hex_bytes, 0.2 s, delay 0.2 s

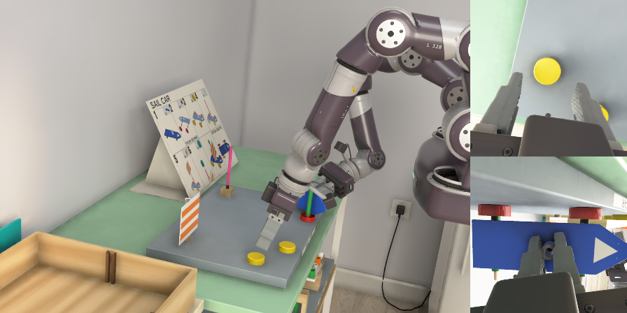R 242 571 1536, -80 38 -47, 57 21 -80, 15. L 117 557 1227, -31 95 7, 22 0 98, 58. Base. Camera 642, 3 30 95, 100 -9 0

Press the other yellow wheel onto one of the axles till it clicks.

800800800800800800FFF81F7EC918800800800612800800800
